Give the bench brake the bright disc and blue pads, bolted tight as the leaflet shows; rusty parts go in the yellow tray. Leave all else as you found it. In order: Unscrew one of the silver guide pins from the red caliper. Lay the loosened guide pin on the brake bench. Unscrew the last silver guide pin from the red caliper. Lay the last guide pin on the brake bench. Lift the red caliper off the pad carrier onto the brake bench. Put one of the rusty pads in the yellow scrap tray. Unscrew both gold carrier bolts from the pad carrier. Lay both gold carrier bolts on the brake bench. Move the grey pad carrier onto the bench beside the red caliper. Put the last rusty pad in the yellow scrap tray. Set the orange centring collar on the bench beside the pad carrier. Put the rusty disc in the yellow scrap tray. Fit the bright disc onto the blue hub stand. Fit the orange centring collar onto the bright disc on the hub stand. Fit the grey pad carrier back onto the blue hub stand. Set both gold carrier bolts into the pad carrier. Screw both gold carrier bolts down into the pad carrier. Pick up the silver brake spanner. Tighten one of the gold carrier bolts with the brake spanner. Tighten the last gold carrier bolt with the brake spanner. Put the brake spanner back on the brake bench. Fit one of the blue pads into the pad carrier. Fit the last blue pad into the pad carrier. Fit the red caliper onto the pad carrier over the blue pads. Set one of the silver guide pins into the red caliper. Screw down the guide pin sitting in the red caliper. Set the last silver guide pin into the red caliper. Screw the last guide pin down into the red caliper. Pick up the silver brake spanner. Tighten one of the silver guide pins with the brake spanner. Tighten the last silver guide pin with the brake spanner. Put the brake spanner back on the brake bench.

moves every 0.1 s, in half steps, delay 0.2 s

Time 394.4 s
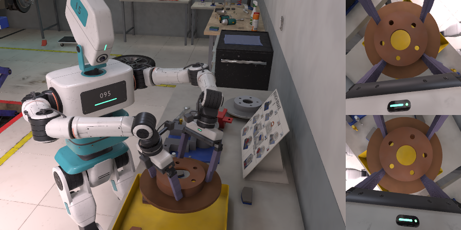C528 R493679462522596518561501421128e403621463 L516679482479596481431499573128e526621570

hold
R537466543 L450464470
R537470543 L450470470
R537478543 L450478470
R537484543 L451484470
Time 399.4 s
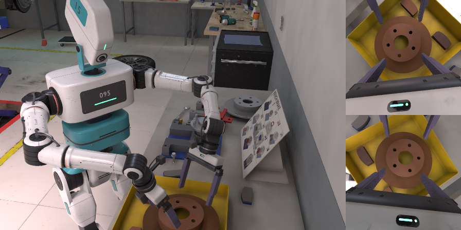C528 R491706459531592522562498422128e397639458 L518707482475593473430502571126e531637575

hold
R509474500499514503500 L491476512
R520446498499530503500 L481450524
R532414501499548503500 L479440528
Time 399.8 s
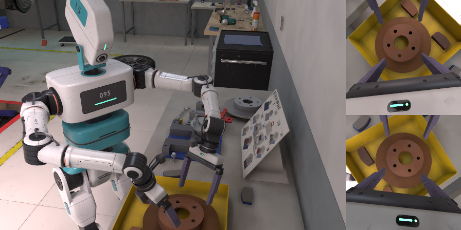C528 R491706459531592522561499421128e397638458 L517706483475593473430501571126e531637575

R537398500501558502500 L479446525
R532408501503552501500 L487466514
R523434501502538499500
R513466500502520499500 L500500500
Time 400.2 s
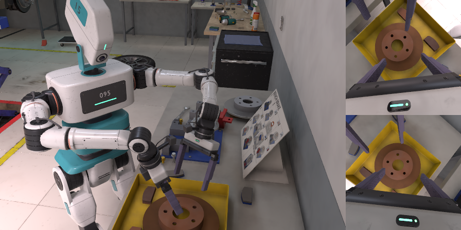C528 R498687459536593510529499404128e399628460 L513694488475593473430502571126e533631581

R504488500500506500500
hold
R500500500
B498500500
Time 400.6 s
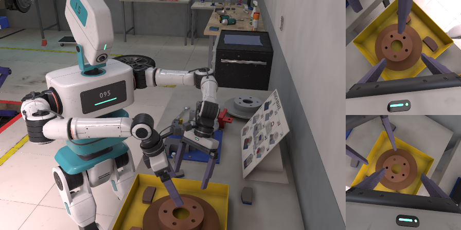C528 R501680459537593506516500401128e401622462 L513694488475593473430502571126e533631581

B490500500
B476500500
B462500500
B454500500
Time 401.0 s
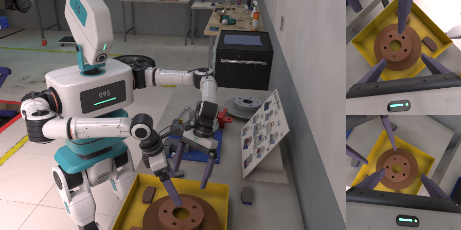C528 R499681461536593506516500401128e400622463 L511694490474593473430501571126e532631583

B457500500
B469500500
B486500500
B498500495
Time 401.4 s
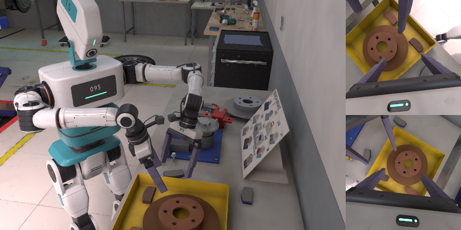C528 R488680474537593506516500401128e389622476 L500693503475593473430502571126e520631596

B503500484
B502500471
R497498499 B500500460
L497498499 B500500450
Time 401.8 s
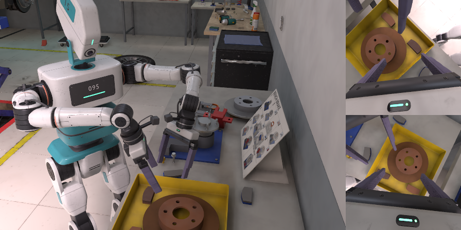C528 R484681475537593505514500401128e384622479 L497694503474593474431502573126e518631596

R497500499 L497500499 B500500441
B500500433
R497500499 L497500499 B499500428
B499500425
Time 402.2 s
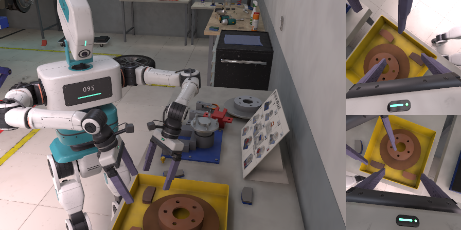C528 R461681460537593499497500400128e367622481 L479694486470593479445501583126e517631577

R500500500500502500500 B500500424
R500500500 B500500425
R500500500500500500500 B500500428
B500500433
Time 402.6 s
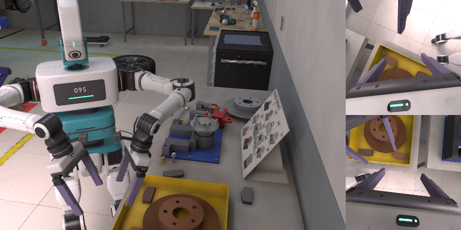C528 R428681448536593490473500404128e341622490 L451694470466593486466501594126e509631550

B500500440
L502500499 B500500449
R503500501 B500500459
B500500470
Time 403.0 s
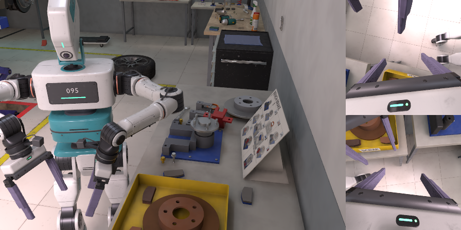C528 R398681444533593483455500411128e321622502 L425694460464593493485501599126e497631526

L503500501 B500500483
R504500500 L504500500 B499500494
B494500500
B486500501
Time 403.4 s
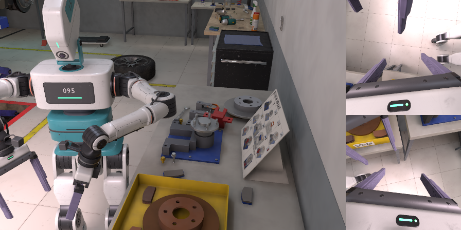C528 R387680444532593481448500414128e312622510 L415694458464593496492501600126e490631516

B477500500
B468500500
L499498503 B460500500
B453500500
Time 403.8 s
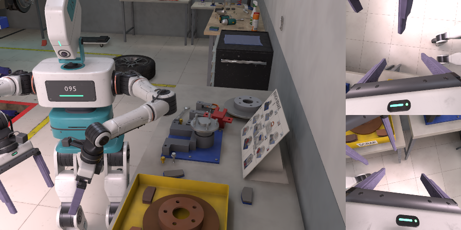C528 R387681451532593481448500414128e313622515 L415694465463593496492501600126e491631522

B447500500
B442500500
B437500500
B434500500
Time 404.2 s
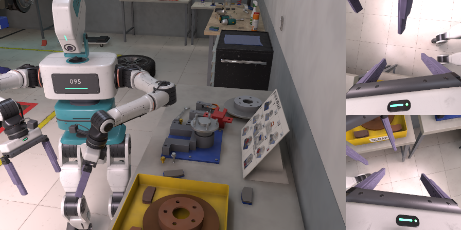C528 R387681472532593481448500414128e313622535 L415694487463593496492501600126e491631542

B432500500
B431500500
B431500500
B432500500
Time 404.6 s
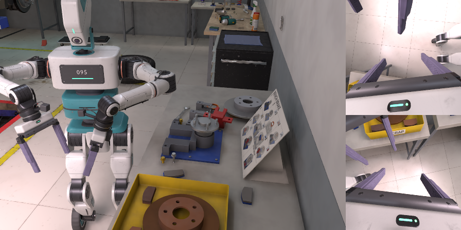C528 R387680502532593481448500414128e312622564 L415694516463593496492502600126e491631571

B435500500
B439500500
B443500500
B448500500
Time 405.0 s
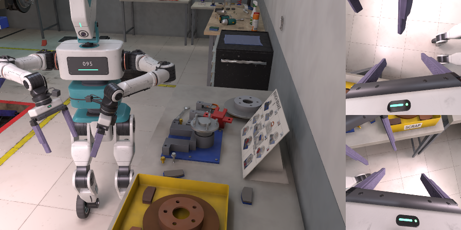C528 R387680531532593481448500414128e312622594 L415693546463593496492502600126e490631601

B455500500
B463500500
B471500500
B479500500
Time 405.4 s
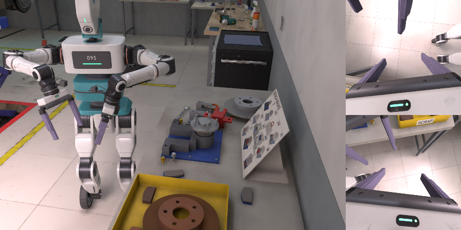C528 R387680551532593480448500414128e312622617 L415693566463593495492502600126e490631624

B488500500
B496500502
B500500507
B500500517
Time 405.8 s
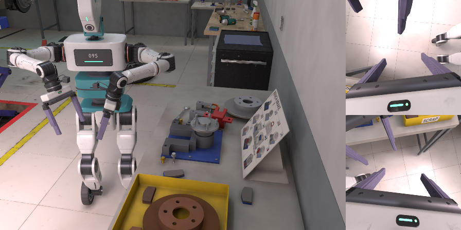C528 R387680561532593480448500414128e312622627 L415693575463593495492502600126e490631634

B500500528
R503498501500498500500 L503498501 B500500538
L504500500 B500500548
R503502501 B499500556
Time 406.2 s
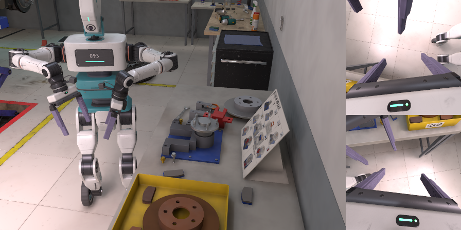C528 R394680561533593482453500412128e317622623 L422694576464593494487502599126e494631638

B499500563
B500500569
B500500574
R502500499 B500500577
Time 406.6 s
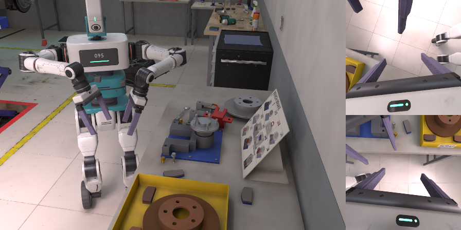C528 R424680565536593489471500404128e333622612 L448693585465593487469502595126e505631657

L501500502 B500500578
B500500578
B500500577
B500500574
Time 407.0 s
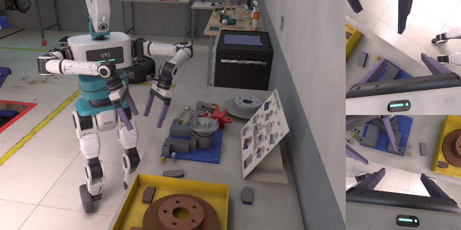C528 R458680576537593498494500400128e358622601 L476694602469593479447502585126e515631685

B500500570
B500500564
R499500498 B500500557
B500500549
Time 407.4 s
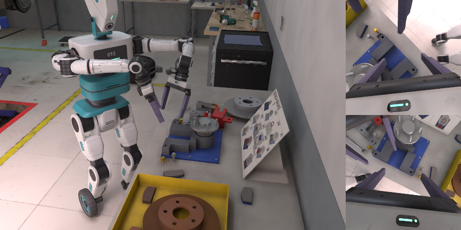C528 R484680592537593505514500401128e384622596 L496694621474593474432502573126e518631714

Re498492501 L499500498 B500500540
R497500499 B500500530
B500500519
R498500496 L499500498 B500500509
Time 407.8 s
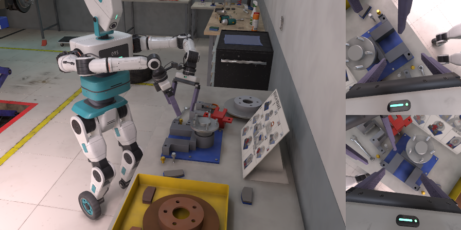C528 R501681608535593511529500404128e402622597 L509694638478593470421502561126e517631733

L498500496 B504500507
R499500498 B511500516
B521501529
R505502502 L504502503 B530501542
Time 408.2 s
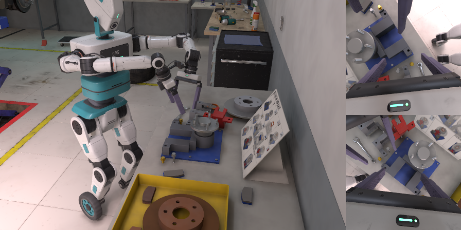C528 R506680612535593512534500406128e407621597 L513693642480593469418502558126e516631738

L504502503 B538502553
B543502563
R501502502 B548503569
L501502502 B551503573
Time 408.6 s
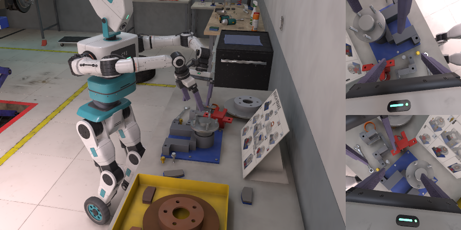C528 R530680620533593517546500411128e430621592 L533693652485593467411502546126e522631745

R501500502 B552504574
L501500502 B551504574
R501498502 B548503570
B544503564
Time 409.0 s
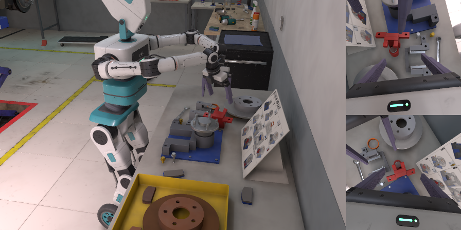C528 R566681641528593524565500424128e474621592 L562694672492593464403502525126e530631761

B538502555
B531502545
R496498497 B523501534
L498498496 B514500521
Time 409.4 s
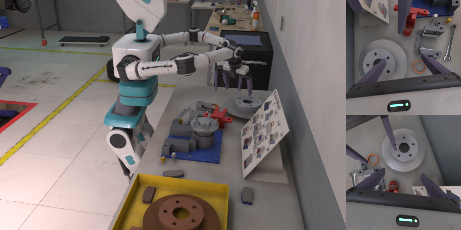C528 R592681665523593529578500437128e512621599 L582694694499593463400501507126e534631776

R498498496
L497498495
hold
R500500500
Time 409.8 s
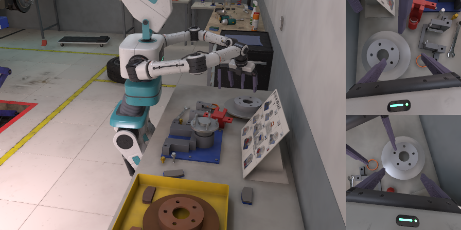C528 R598681672522593530581500441128e525621604 L586694701501593463400501501126e535631781

L501502502
hold
hold
hold
R504524507 L521512509500492500500
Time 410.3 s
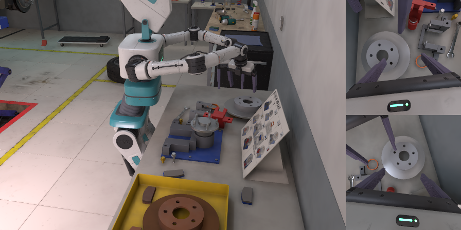C528 R597680671522593530581500441128e525621603 L586694700501593463400502502126e534631781

R509550516 L545524521500482500500
R516582525 L573538533499474503500
R521598530 L588546541499468503500
R517588527 L578542535498470501500
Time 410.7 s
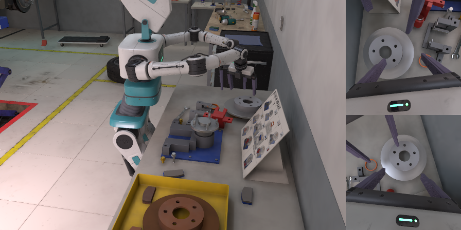C528 R598686673522593530581500441128e526624604 L590696702503593463400501495126e535632780

R511560519 L557530526499478498500
R506530511499502498500 L530512513499488498500
hold
R500500500500500500500
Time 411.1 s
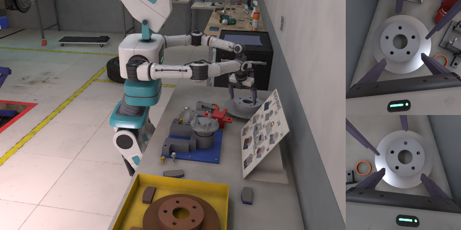C528 R602704679521593530581500441128e529633611 L606705710509593463403499475126e537637775

L500500500502500499500
hold
R500502500 L499502498
R500510500 L499510498
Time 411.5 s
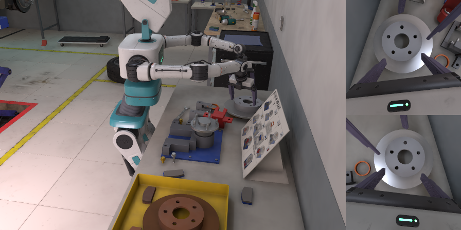C528 R602705679522593530581500441128e529634612 L608705711510593464404500473126e537637775

R500524500 L501524497
R499540503 L501540497
R499552503 L500552496
R503550505502500499500 L501550493
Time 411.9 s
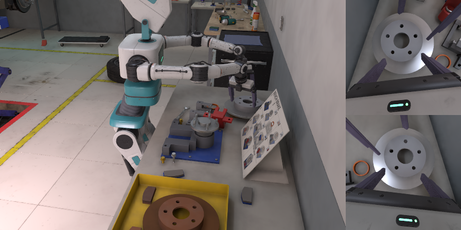C528 R602707679522593530581500441128e529635612 L608707710510593464404500473126e538639775

R507540508 L503540489
R513522516 L507522480
R517508523 L507508471
R513502520 L507502476
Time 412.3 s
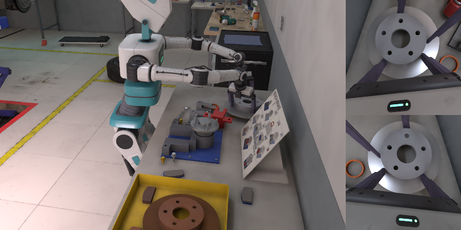C528 R602718680522593530581500441128e530641614 L608717709510593464404500473126e538644772

hold
R511502519
L503502476
hold
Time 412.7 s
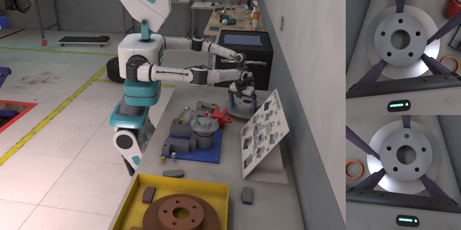C528 R603718681521594529581500441128e530642618 L608718708510594466404500473127e539644769

R512502526 L503502471
R510500531 L500500466
R511500537 L499500460495500498500
R511498542 L496498455
R511498546 L494498451
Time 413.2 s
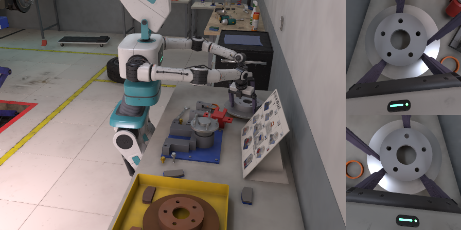C528 R603718681520594528581500441128e530642619 L608718708510594467404500473128e539644769

R511496549 L494496447
R510496552 L491496446
R509494554 L490494444
hold
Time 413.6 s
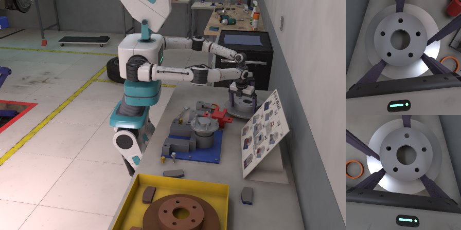C528 R603718681519595526580500441128e531642620 L608718708509595469404501472128e539643768

hold
R509492554 L489492442
R506486553 L488486440
R507482555 L485482440
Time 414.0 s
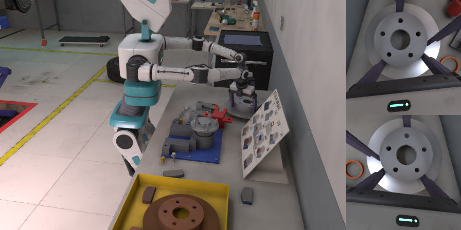C528 R603718681519595525580500440128e531642621 L608718707509595470404501472128e540643768

R506476556 L485476440
R506472556 L487472439
R507470558 L486470437
R507466558 L486466437
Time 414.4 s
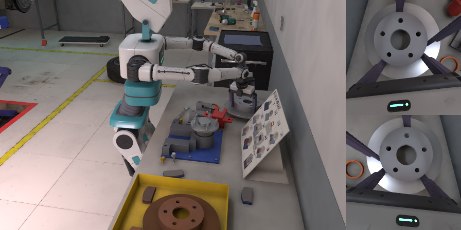C528 R603718681518595524580500440128e531641621 L608718707509595471404501472128e540643768

R508464560 L485464435
R508460560 L485460435
R508456560 L485456435
R506448561 L486448432
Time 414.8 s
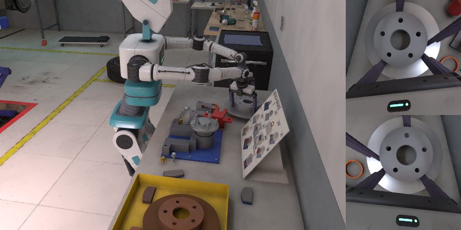C528 R604718681517596523580500441128e531641622 L608718708509596472404501471128e540642768

R506440561 L485440431
R504432562 L483432432
R504426562 L483426432
R503420560518494488500 L480422429479504495500
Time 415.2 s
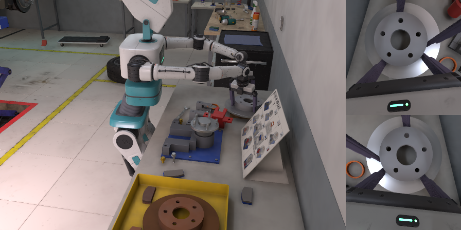C528 R604716681517596522580500440128e531640622 L608716707509596473405501470128e540641768

R501418556518490488500 L475422425478500494500
R496422552520486487500 L471424422478498494500
R492426552520484487500 L468428420478496494500
R489430551520482487500 L468430420478494494500
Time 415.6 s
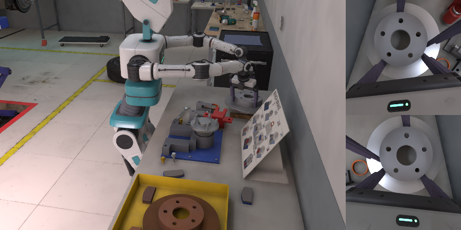C528 R604709680516596522581500442128e531636622 L607709707510596474406501467128e539637769

R487432551521480489500 L466432421480492493500
R485432552521480489500 L468432420480492493500
R483430553522480490500 L470430421479492491500
R481430553522480490500 L471430422479492491500
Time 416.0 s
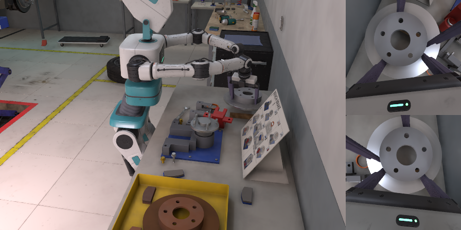C528 R602702676514596524588500452128e530633618 L603702703513596476410501456128e538632771

R480430554522480490500 L472430424478492489500
R479430553521478493500 L474430423478492489500
R479430553521478493500 L476430427480492488500
R478430555521478493500 L479430427480492488500
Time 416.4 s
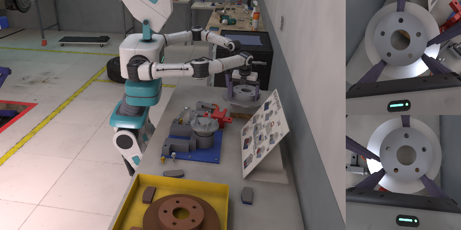C528 R600696673511596526592499462128e529631614 L598696700515596477416501446128e538628772

R475432555522478495500 L479432427481492485500
R472432554522478495500 L480430429481492485500
R471432555525478496500 L481430431481492485500
R469430556523478496500 L483430432482492485500
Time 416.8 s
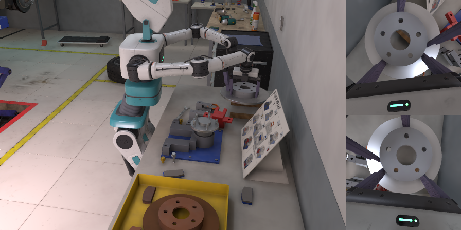C528 R599690670508596526596499473128e529629613 L593690696518596479423501436128e537623772

R469432556523476496500 L486430432482490485500
R469432556523476496500 L487432434482490485500
R466434555522476499500 L488432436481490483500
R466434555522476499500 L489432438483490482500
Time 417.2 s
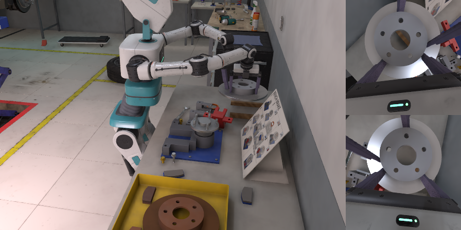C528 R597684667505596528599499484128e528626611 L589684693520596482431501427128e536619770

R464434556522476499500 L492432440483492482500
R464438556523478501500 L495436441483494482500
R465444558523480501500 L500442445485496481500
R467450561522484502500 L504448450486498483500
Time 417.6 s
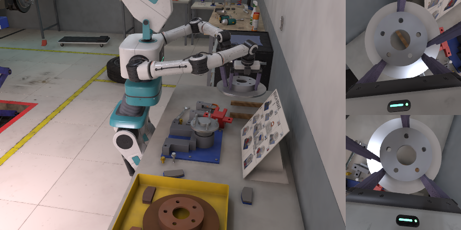C528 R596678665502596528600499495128e528624611 L584679689522596484440500420128e535614768

L509454454
hold
R469462565 L513460457485506481500
hold
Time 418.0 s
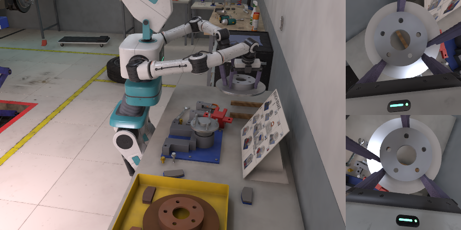C528 R595676664501596528600499500128e528623611 L583677688523596485443501418128e535612767

hold
B499500497
B498500488
B496500476
